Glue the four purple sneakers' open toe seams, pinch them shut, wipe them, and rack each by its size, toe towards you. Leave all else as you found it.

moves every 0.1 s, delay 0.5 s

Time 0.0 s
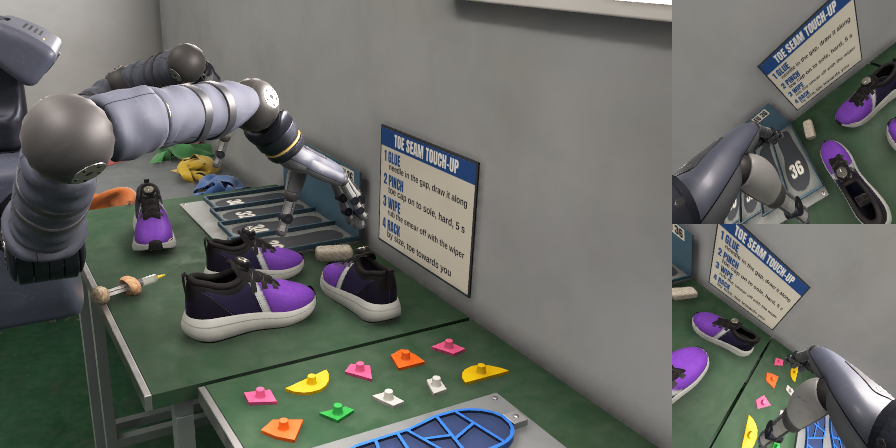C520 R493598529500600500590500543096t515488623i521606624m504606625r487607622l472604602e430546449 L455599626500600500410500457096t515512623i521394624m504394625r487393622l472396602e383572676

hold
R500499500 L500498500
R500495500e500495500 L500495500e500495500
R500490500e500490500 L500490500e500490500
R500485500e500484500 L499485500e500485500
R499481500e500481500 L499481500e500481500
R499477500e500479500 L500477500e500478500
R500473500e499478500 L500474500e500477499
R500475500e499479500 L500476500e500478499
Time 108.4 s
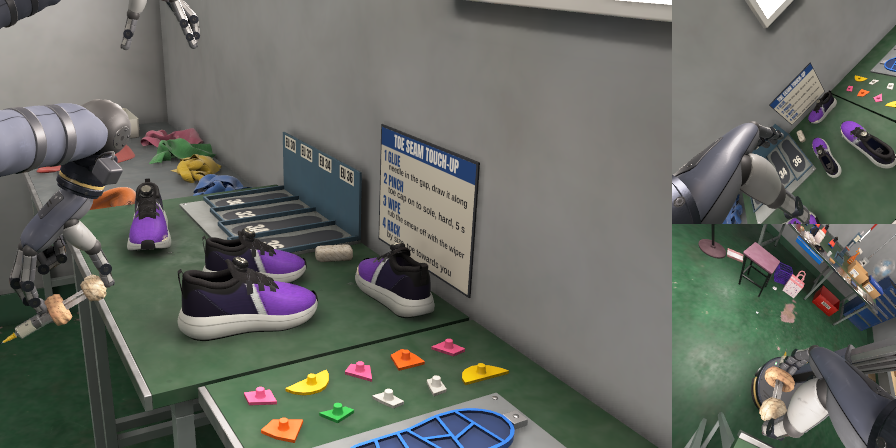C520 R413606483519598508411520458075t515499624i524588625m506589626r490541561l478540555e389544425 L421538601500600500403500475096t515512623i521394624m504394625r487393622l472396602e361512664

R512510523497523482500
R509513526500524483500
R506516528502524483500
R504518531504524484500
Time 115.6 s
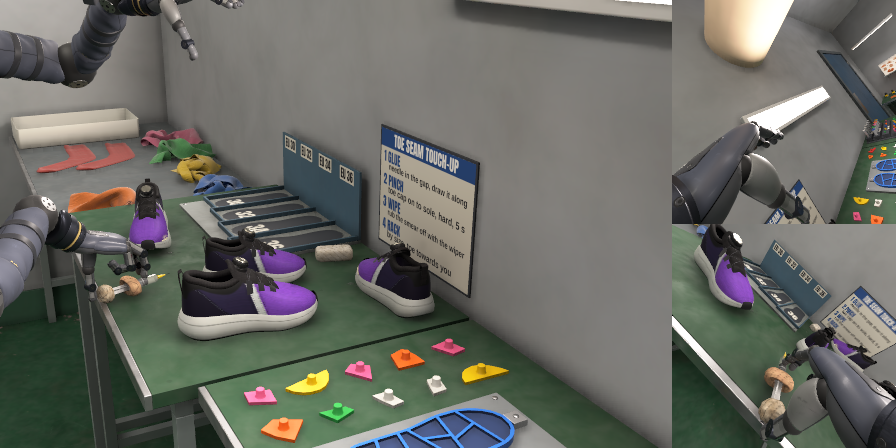C520 R395650587516598512573481565090t515494624i524600625m506599626r491540566l479539560e375612484 L447530585568562461444578526096t515512623i521394624m504394625r487393622l472396602e360558666

L484509534517486472500
L483515535522483473500
L482521534528480474500
L482526533533477477500
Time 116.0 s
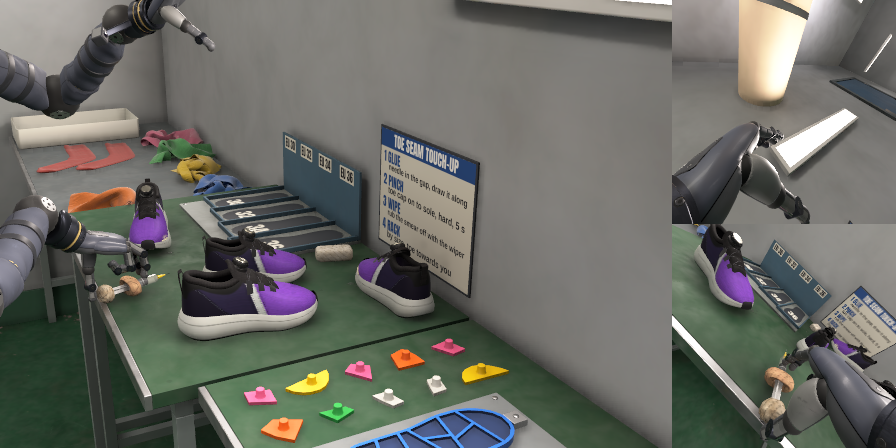C520 R395650587516598512573481565090t515494624i524600625m506599626r491540566l479539560e375612484 L446526597590529469481593532096t515512623i521394624m504394625r487393622l472396602e350575665

L482531531537476479500
L482536528541476481500
L482540524544477484500
L481542519545480487500e462503496
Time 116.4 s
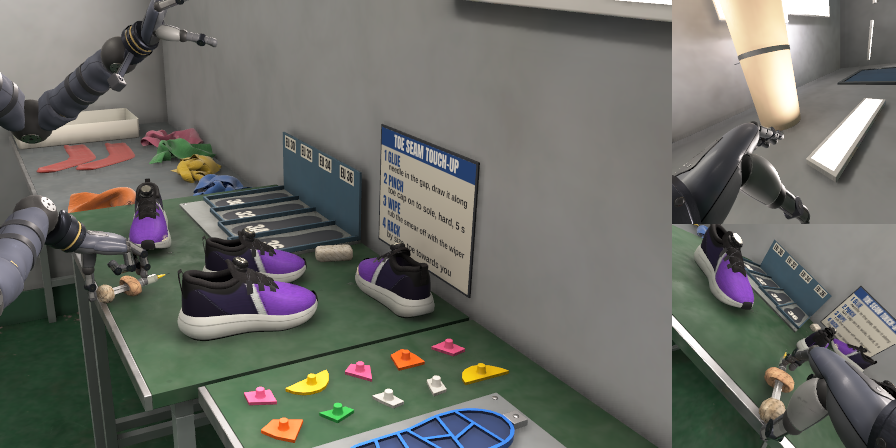C520 R395650587516598512573481565090t515494624i524600625m506599626r491540566l479539560e375612484 L439529613600494493509581557096t515512623i521394624m504394625r487393622l472396602e334588662

L480543515545484489500e464501495
L480545512544487491500e466499496
L480545510542490493500e468496498
L480545509540493495500e470494498
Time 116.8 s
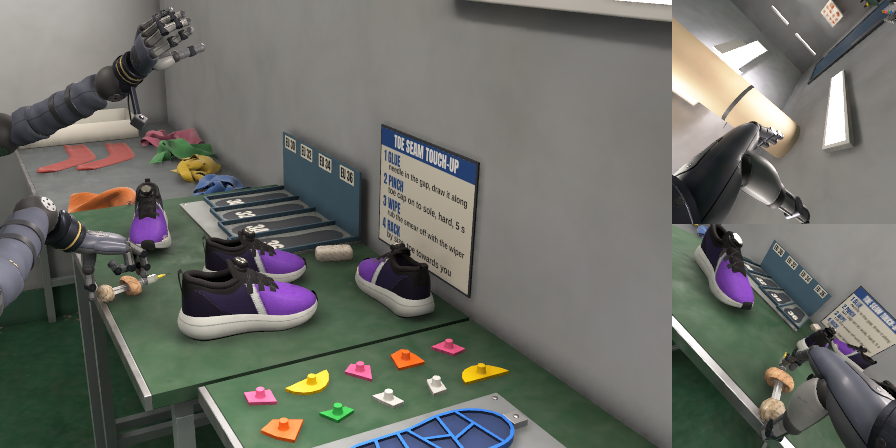C520 R395650587516598512573481565090t515494624i524600625m506599626r491540566l479539560e375612484 L431542626591462514500534594096t515512623i521394624m504394625r487393622l472396602e317595660

R500500500 L479543508538496497500e473492498
L479542507535499499500e475492498
L480539506531500500500e479492499
L481536506528502500500e481492499
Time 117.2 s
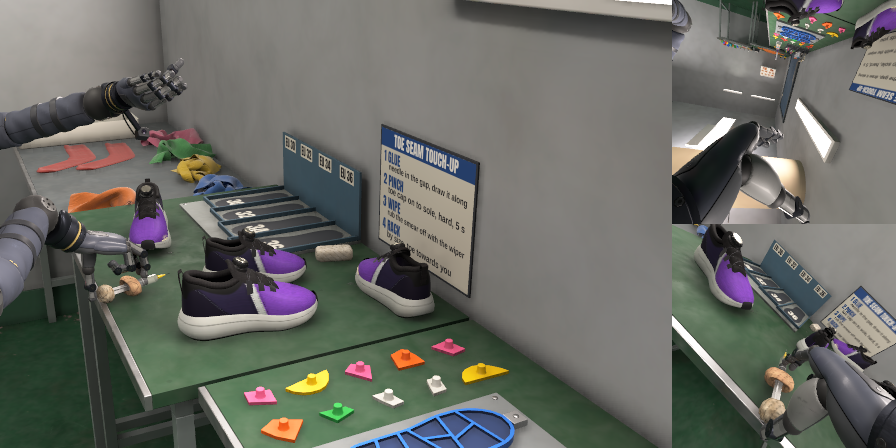C520 R395650587516598512573481565090t515494624i524600625m506599626r491540566l479539560e375612484 L422560632581442500479471593096t515512623i521394624m504394625r487393622l472396602e301595658

L482531506524503501500e484492500
L483527506520503502500e486493500
L486522504516503502500e489494500
L489517503513502501500e492495500
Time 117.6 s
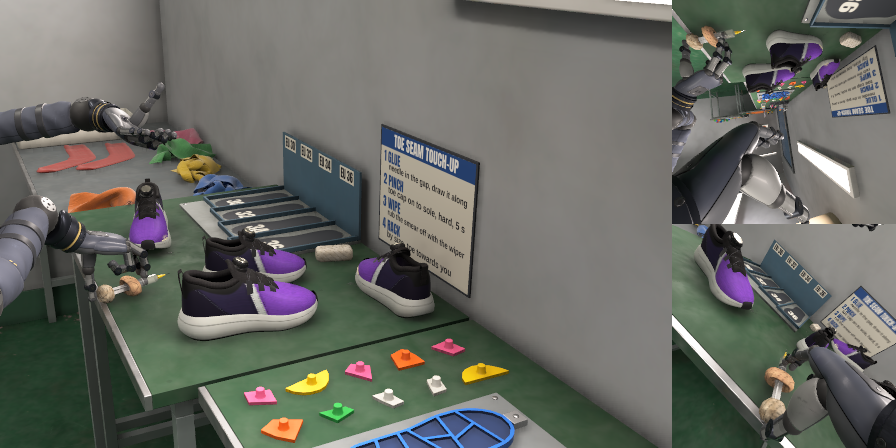C520 R395650587516598512573481565090t515494624i524600625m506599626r491540566l479539560e375612484 L412579634580446472473427563096t515512623i521394624m504394625r487393622l472396602e289593657

L492512503509502501500e494497500
L496506502
L499502501501500500500
hold
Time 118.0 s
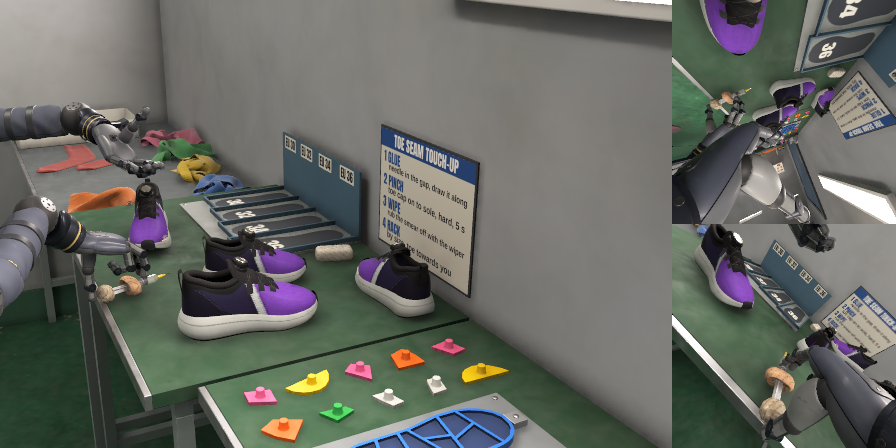C520 R395650587516598512573481565090t515494624i524600625m506599626r491540566l479539560e375612484 L405592636579460453477410536096t515512623i521394624m504394625r487393622l472396602e282590656

hold
hold
hold
hold
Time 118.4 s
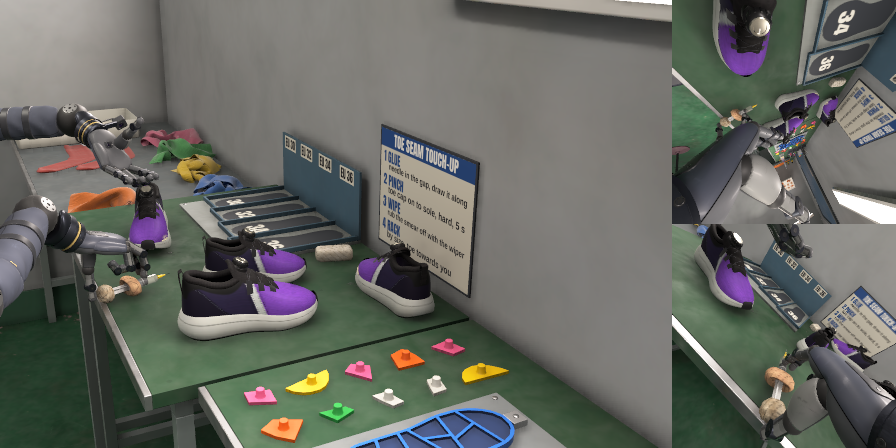C520 R395650587516598512573480565090t515494624i524600625m506599626r491540566l479539560e375612484 L402597637578467447478406527096t515512623i521394624m504394625r487393622l472396602e279588656

Rt500499500i499501500
Rt500497500i499503500m499502500r500498511l500499504
Rt500495499i498505499m499505500r498512540l500501526
Rt500495499i498504499m498506500r497545554l497524546
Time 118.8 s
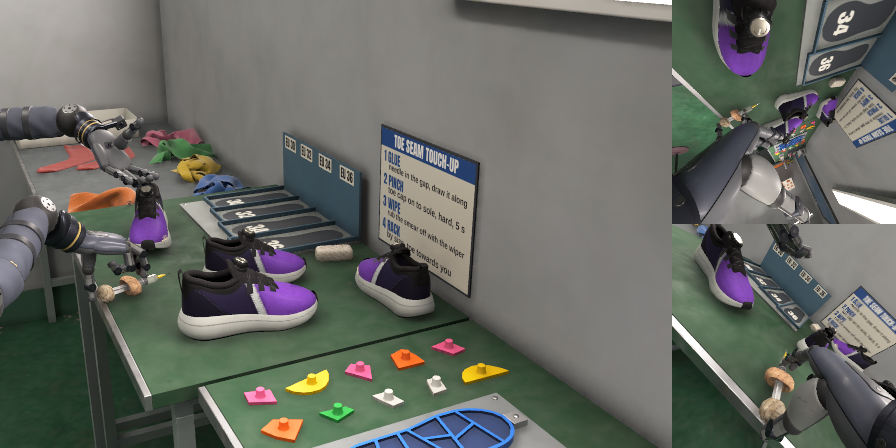C520 R395650587516598512573480565090t515494624i524600625m506599626r491540566l479539560e375612484 L402597637578467447478406527096t515512623i521394624m504394625r487393622l472396602e279588656

Ri498503499m498505500r497561542l492558540
Rr499551516l492563517
Rr500526501l496541497
Rr500513498l500515494
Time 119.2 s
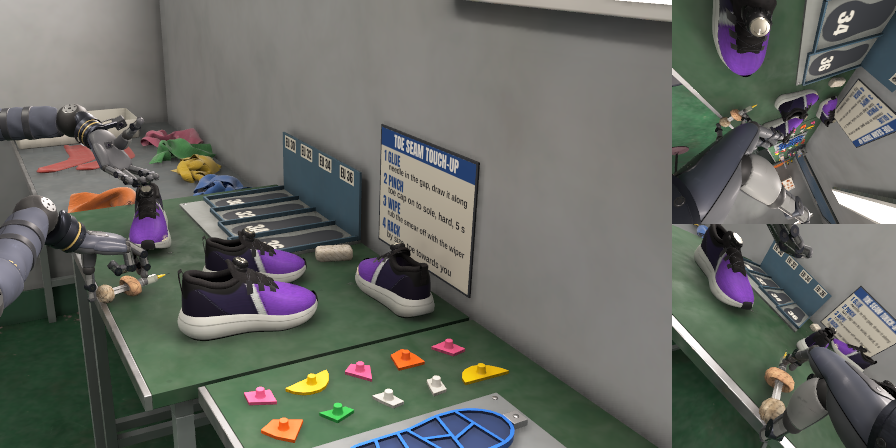C520 R395650587516598512573481565094t515492624i523602625m506600626r491538573l479538562e375612484 L402597637578467447478406527096t515512623i521394624m504394625r487393622l472396602e279588656

Rl501505497e503498500
Re515492501
R500500500e527486502
Re531483504
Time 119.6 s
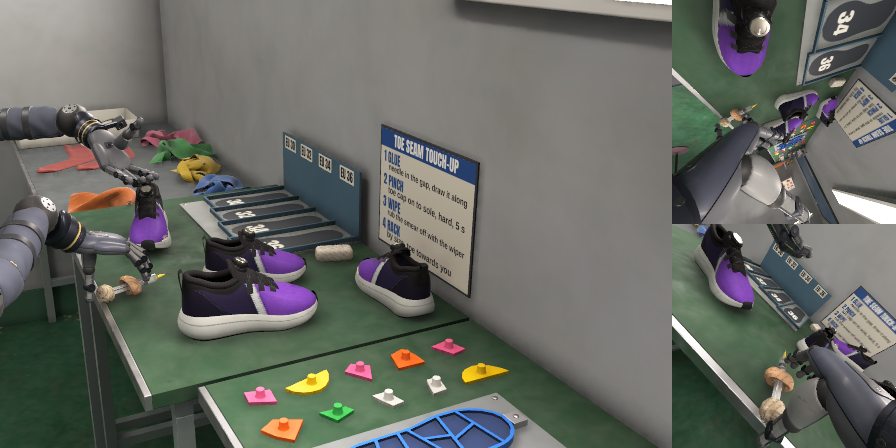C520 R395650587516598512573481565096t515488623i521606624m504606626r487597623l472595607e375612484 L402597637578467447478406527096t515512623i521394624m504394625r487393622l472396602e279588656

Rl499502499e531481505
Re531480507
Re529479509
Re522482508
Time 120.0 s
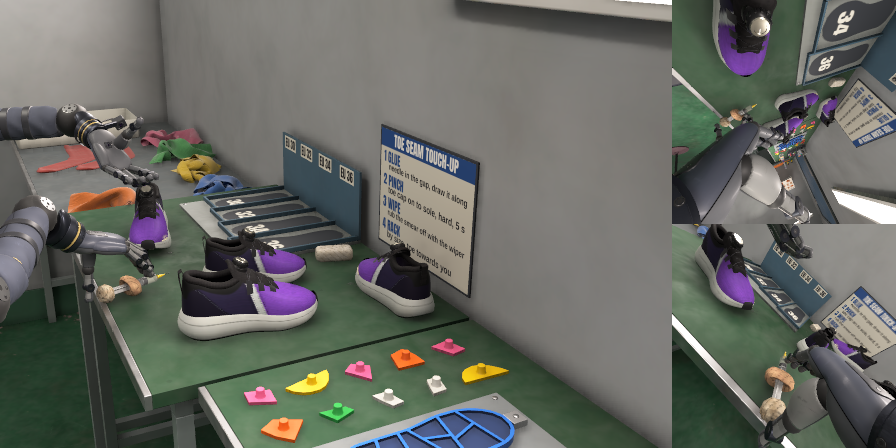C520 R395650588516598512573480565096t515488623i521606624m504606626r487606622l473602604e378611485 L402597637578467447478406527096t515512623i521394624m504394625r487393622l472396602e279588656

hold
hold
hold
hold
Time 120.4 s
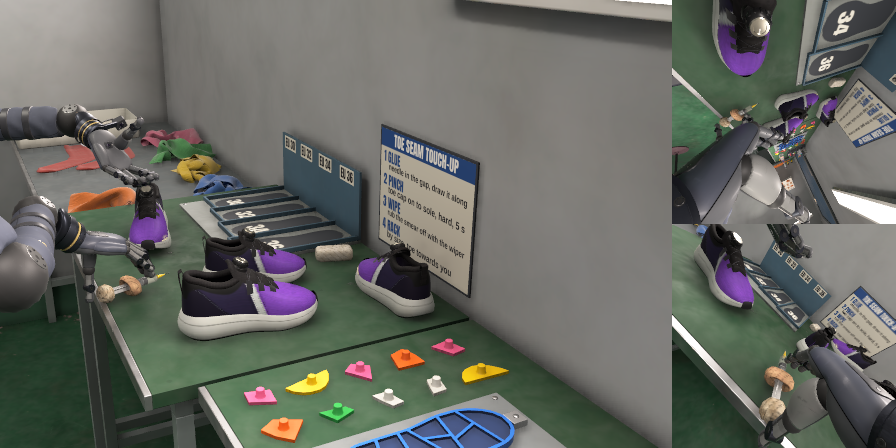C520 R395650587516598512573480565096t515488623i521606624m504606626r487606622l472604603e391603487 L402597637578467447478406527096t515512623i521394624m504394625r487393622l472396602e279588656

hold
R500495500t500509501i500490501m500493499r500495500l500497502
R500488500m500490499
R500480499m500496500r500495500l500497502e507494501
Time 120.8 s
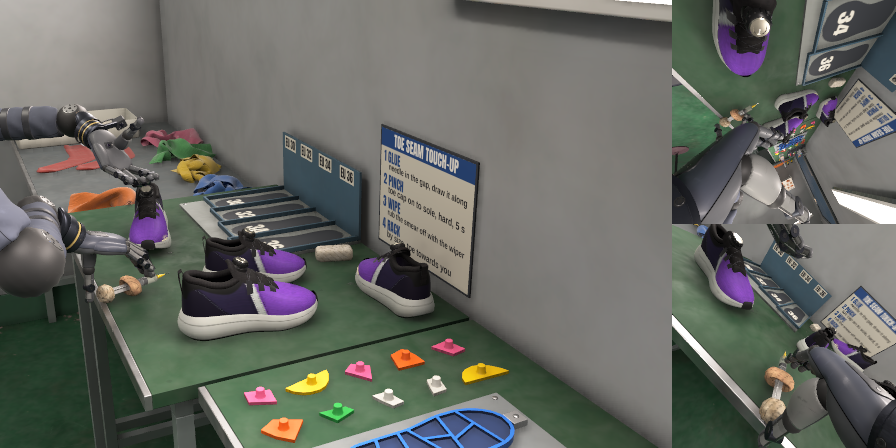C520 R395650587516598512573480565096t515488623i521606624m504606626r487606622l472604602e397598489 L402597637578467447478406527096t515512623i521394624m504394625r487393622l472396602e279588656

R501474499m500499500r500494500l501495502e509492502
R505468498500504500500m500498500e509492503
R510463496500508501500l500498501e508492505
R516462494501514502500e506494506
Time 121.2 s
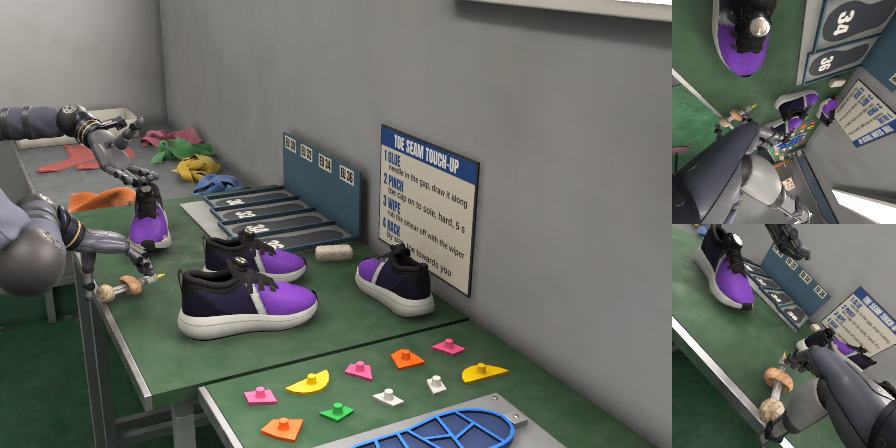C520 R395649588516598512573480565093t515493624i521600625m504602625r487604622l472603603e397598489 L402597637578467447478406527096t515512623i521394624m504394625r487393622l472396602e279588656

R522465492501519502500e504495509
R528471489501523503500e502498511
R532477488501527503500e501499512
R534485487500529503500
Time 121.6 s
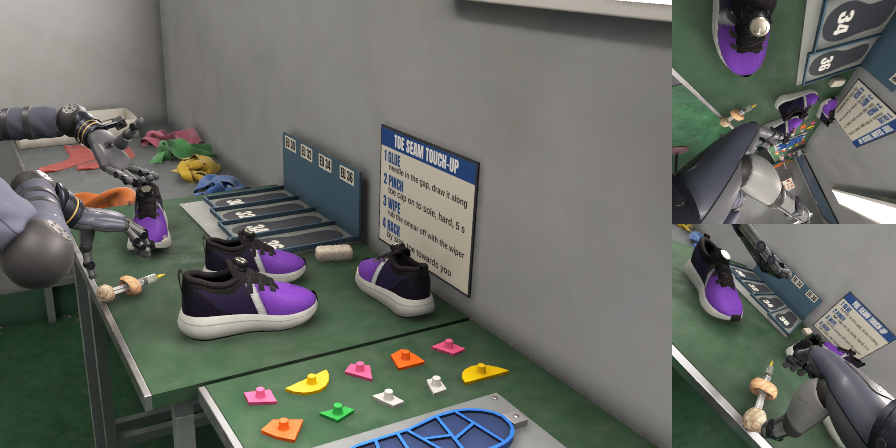C520 R397637587516598511576480562085t515497624i521596625m504598625r487597622l473595607e400595490 L402597637578467447478406527096t515512623i521394624m504394625r487393622l472396602e279588656

R535490487501529503500
R534496487501528503500
R533499487501528503500
R528500489501524502500e500499512
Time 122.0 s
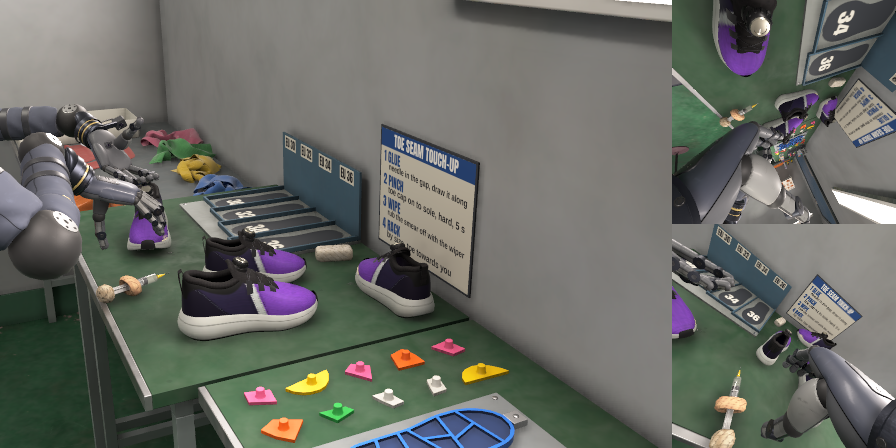C520 R407623583515599509591483537084t515497624i521596625m504596625r487597622l472597606e402593493 L402597637578467447478406527096t515512623i521394624m504394625r487393622l472396602e279588656

R523500491500519502500e505494509
R521500494500516502500e522473505
R524500492501519502500e535454504
R531499487501525502500e533452505 L500500499
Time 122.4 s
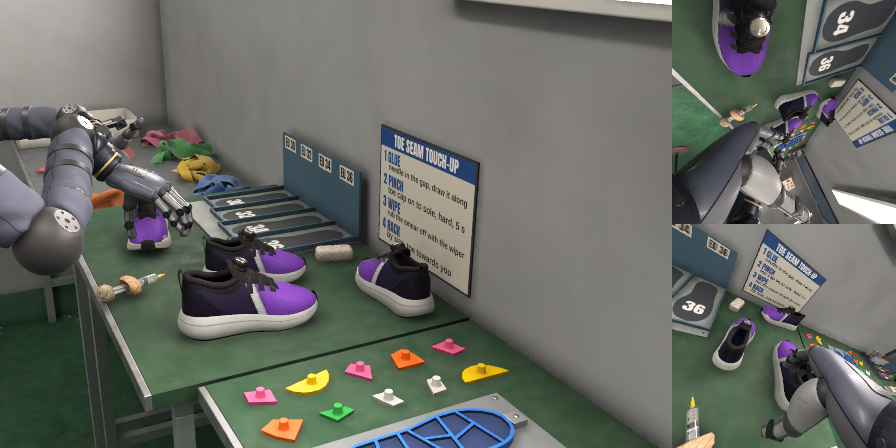C520 R422619577512599504599488495084t515497624i521596625m504596625r487597622l472597606e401594498 L402597637578467447478406527096t515512623i521394624m504394625r487393622l472396602e279588656

R535499485501529503500e522462509
R535499486501529504500e514471511
R534499487501528504500e510475512
R533500486501528503500e509474514
